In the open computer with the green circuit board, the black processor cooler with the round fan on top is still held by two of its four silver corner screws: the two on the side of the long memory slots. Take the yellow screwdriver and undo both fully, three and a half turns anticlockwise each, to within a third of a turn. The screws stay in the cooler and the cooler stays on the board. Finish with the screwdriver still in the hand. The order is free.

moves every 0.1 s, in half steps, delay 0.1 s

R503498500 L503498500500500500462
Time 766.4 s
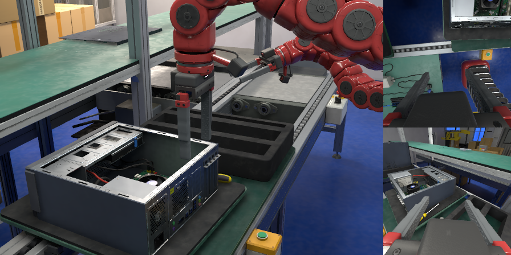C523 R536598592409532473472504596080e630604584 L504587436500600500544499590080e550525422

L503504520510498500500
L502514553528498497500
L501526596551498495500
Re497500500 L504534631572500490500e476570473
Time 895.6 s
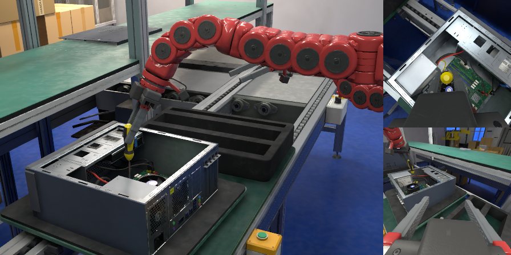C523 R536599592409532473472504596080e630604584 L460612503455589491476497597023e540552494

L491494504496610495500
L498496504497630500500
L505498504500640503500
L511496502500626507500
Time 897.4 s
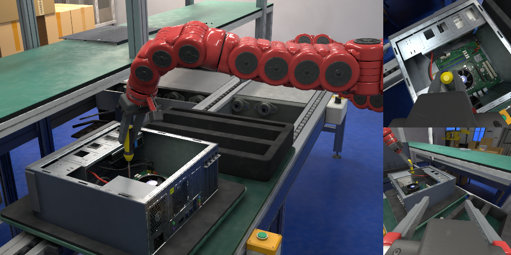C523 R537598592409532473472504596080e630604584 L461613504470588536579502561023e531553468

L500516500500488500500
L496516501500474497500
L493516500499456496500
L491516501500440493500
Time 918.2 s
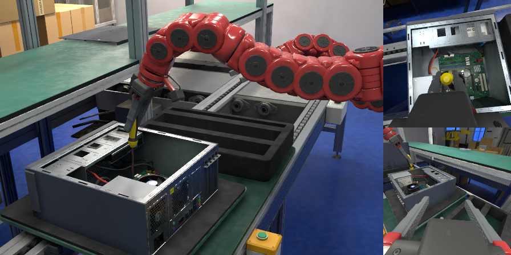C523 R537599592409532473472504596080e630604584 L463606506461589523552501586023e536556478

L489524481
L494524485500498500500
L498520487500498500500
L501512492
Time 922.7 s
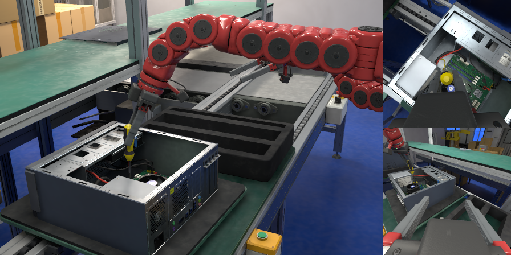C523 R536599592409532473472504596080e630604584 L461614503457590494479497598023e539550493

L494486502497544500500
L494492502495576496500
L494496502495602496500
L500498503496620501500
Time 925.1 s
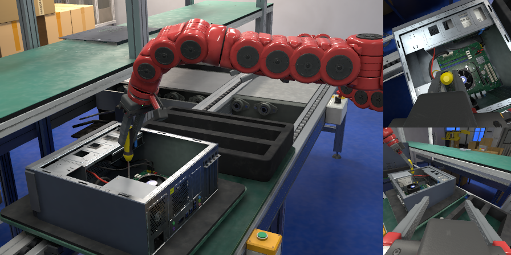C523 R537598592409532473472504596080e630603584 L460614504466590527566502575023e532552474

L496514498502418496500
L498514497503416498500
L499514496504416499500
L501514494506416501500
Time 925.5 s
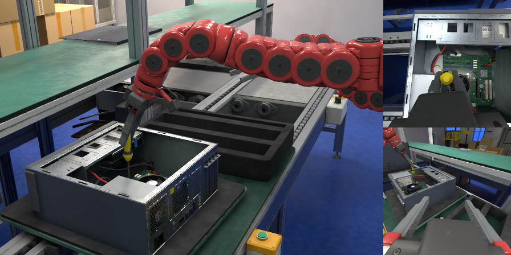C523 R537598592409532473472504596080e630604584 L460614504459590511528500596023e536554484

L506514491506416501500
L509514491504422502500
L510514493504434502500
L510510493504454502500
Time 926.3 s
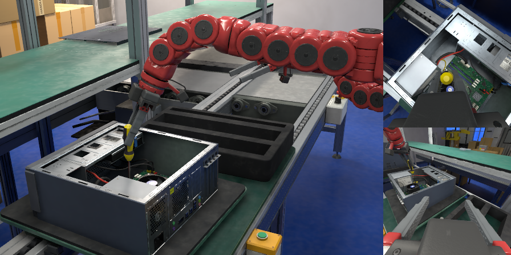C523 R536599592409532473472504596080e630604584 L461614503456589490473497596023e539550494

L496486501497532500500e494518475
L494492502495566496500
L491496501495600494500
L497498502496624495500
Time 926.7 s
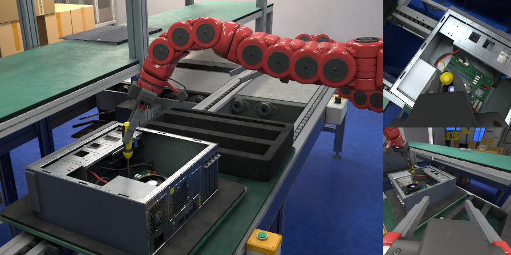C523 R537599592409532473472504596080e630604584 L460613504456590501501500600023e538556488

L503496500498638501500
L511496502499632506500
L514496499501612509500
L515494497501580509500
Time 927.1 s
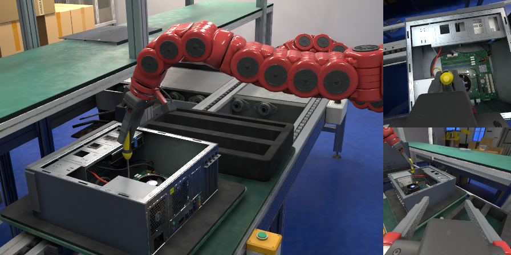C523 R536598592409532473472504596080e630604584 L460613504465590528566502575023e532555471

L512494496501546504500
hold
L506498501500506500500
L503496500
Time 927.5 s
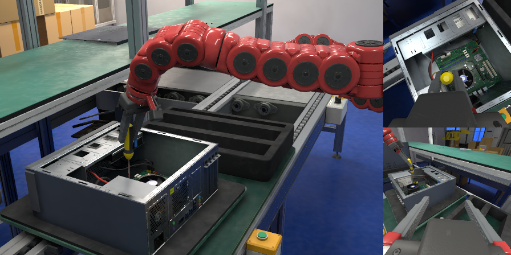C523 R536599592409532473472504596080e630604584 L461612504470589535579503561023e530551467

hold
hold
L503500498
L503504500
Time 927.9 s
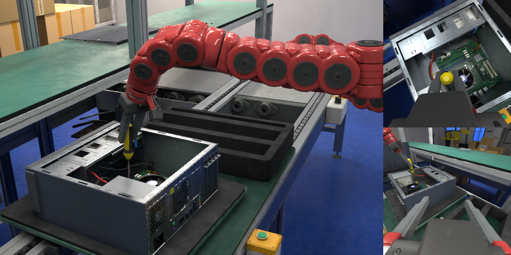C523 R536599592409532473472504596080e630604584 L461612504470589535579503561023e530552467

L503508500
L503510500
L504512499
L506514498500498500500
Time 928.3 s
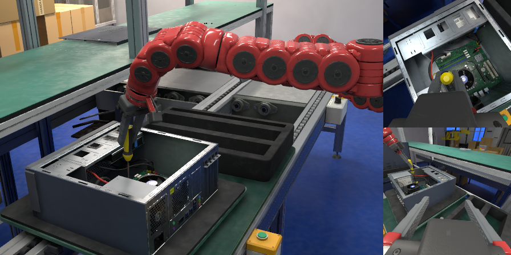C523 R537598592409532473472504596080e630604584 L461614504470589535579503561023e530551467

L502514499499490498500
L500514500499476496500e505516524
L496514501500458493500
L496514501500440493500
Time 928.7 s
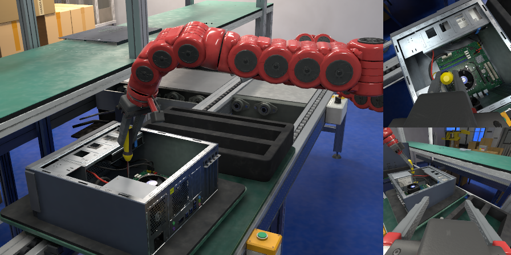C523 R537598592409532473472504596080e630604584 L460614504467589532573502568023e531553469

L494514499501430494500
L496514498502426496500
L498514497503424498500
L498514497503424498500
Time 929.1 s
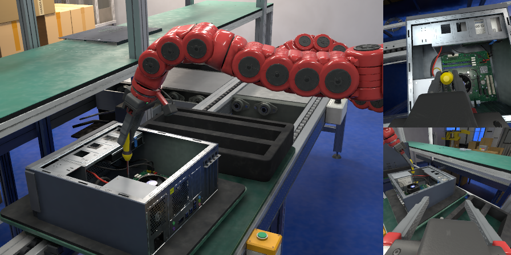C523 R537598592409532473472504596080e630604584 L459614504460590518542501591023e534557478

L500514497503424500500
L504514495503424500500
L506514495504424502500
L510514493505426504500
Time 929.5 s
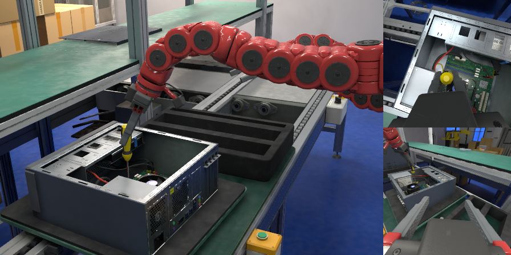C523 R537598592409532473472504596080e630604584 L459614503455589501502500600023e537555488

L510514493505436504500
L511512495505450504500
L508508494506468501500e496474515
L506502495504484502500e507490512
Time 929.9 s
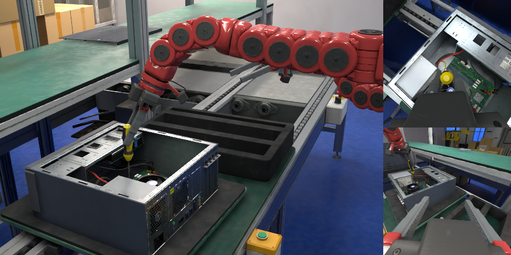C523 R537598592409532473472504596080e630604584 L460614503454588488472498596023e539550495

L505494496e506496508
L506488498501500502500e509504506
L503486498497516500500e503498498
L497486500496538498500e497488482
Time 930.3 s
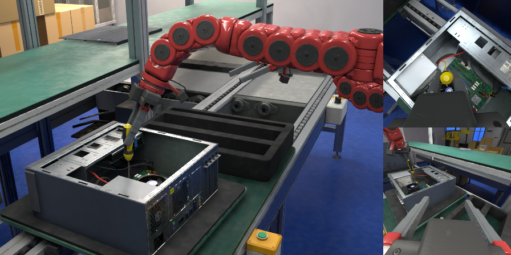C523 R536599592409532473472504596080e630604584 L460613503454588488471498596023e540551496

Re497498502 L492490503496566495500e486474463
Re498496501 L491494504496592495500e477456445
Re497496500 L496498505496606495500e471454427
L504500502499614498500
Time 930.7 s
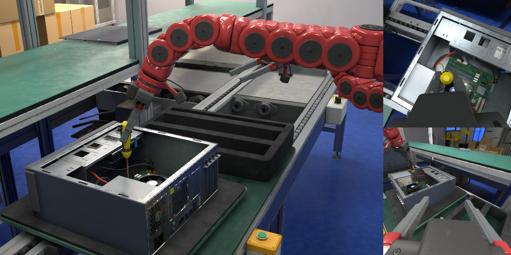C523 R537598592409532473472504596080e630604584 L458613504455589506513500599023e538545489

L510496500500614503500
L513496498502612506500
L516494495501598509500
L519496496500580507500
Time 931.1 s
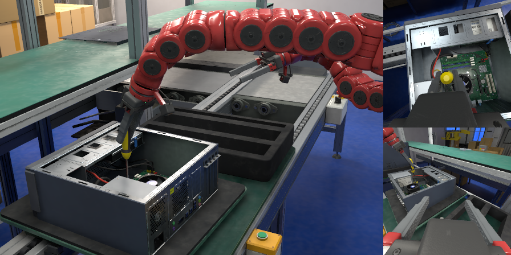C523 R537599592409532473472504596080e630604584 L459613504465589530567502574023e532542475

L516496498502554506500
hold
L512498499
hold
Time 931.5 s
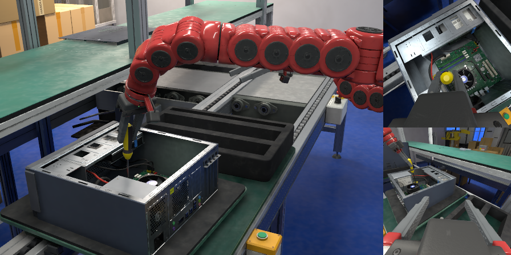C523 R536599592409532473472504596080e630604584 L461613504471588538582503556023e530546469

hold
L507496500
hold
L506498498
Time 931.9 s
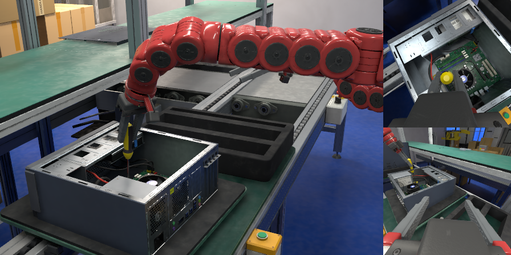C523 R536599592409532473472504596080e630604584 L461612504471588538583503556023e530547469

hold
L506502498
L506504498
L506508498
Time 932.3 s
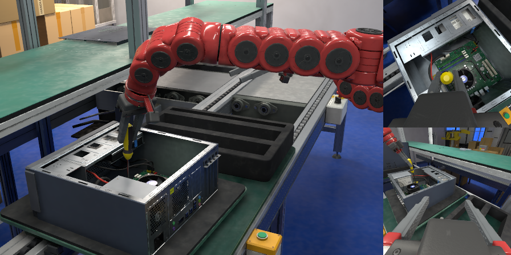C523 R536599592409532473472504596080e630604584 L461613504471588538583503556023e530547469

L506510498
L506514498
L504514499500496500500e498526494
L503514500500484497500e505540504
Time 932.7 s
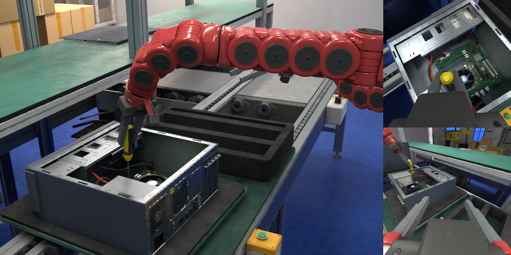C523 R537598592409532473472504596080e630604584 L461614504470588538582503557023e530548468

L497514500501468494500e512550516
L494514502500448493500e517544537
L494514502500434493500e523534555
L494514502501426494500
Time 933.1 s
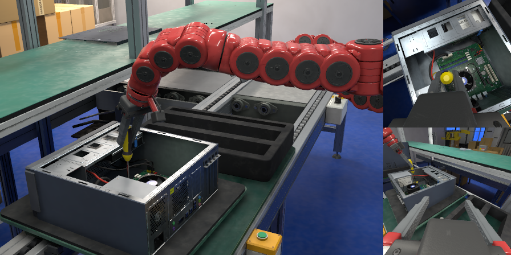C523 R537598592409532473472504596080e630604584 L460614504465589530568501574023e532555472

L494514499502422496500
L496514498502422496500
L498514497503422498500
L502514496502422499500
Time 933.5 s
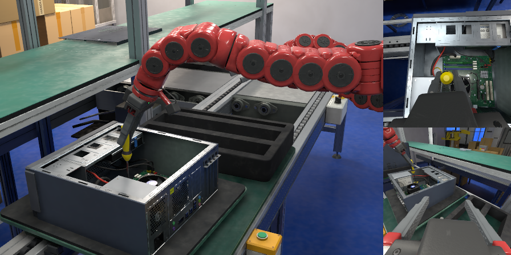C523 R537598592409532473472504596080e630604584 L459614504457589514532500595023e536555483

L506514495503422500500
L511516495504420502500
L512514493505426504500
L512514493505438504500
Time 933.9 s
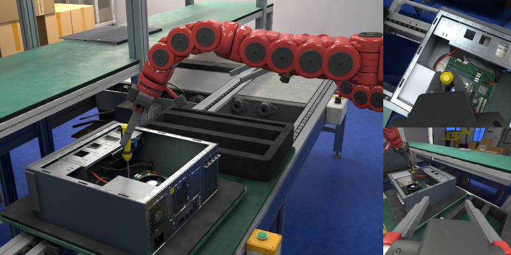C523 R537598592409532473472504596080e630604584 L459614503453588495490500599023e539552493

L510512493505456504500
L508506494504474502500
L504500495
L503492498502496503500
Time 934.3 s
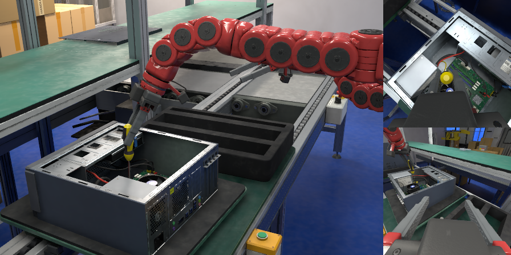C523 R537599592409532473472504596080e630604584 L460614503453587488471498596023e540552496

L502488499501506502500
L500486500498524501500
L500492500496548498500
L496496501496576495500
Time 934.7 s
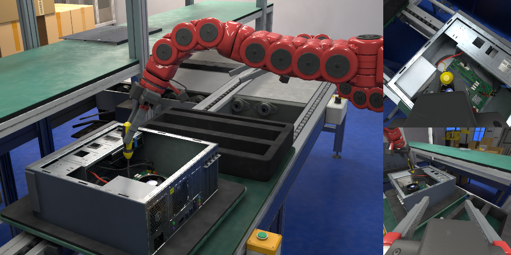C523 R536599592409532473472504596080e630604584 L460612503452587492480498598023e541556494

L492496503496598495500
L495500504498612497500
L502498503500618500500
L510496500501618504500
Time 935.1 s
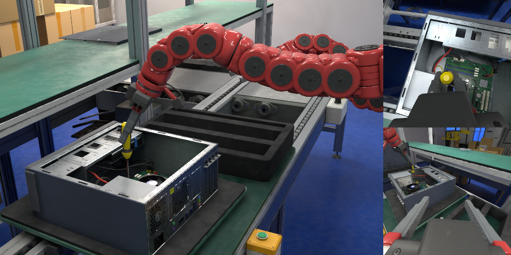C523 R536599592409532473472504596080e630604584 L459613504456588516535500594023e537560480

L516494501500610507500
L518494497501592509500
L516496498501568509500
hold
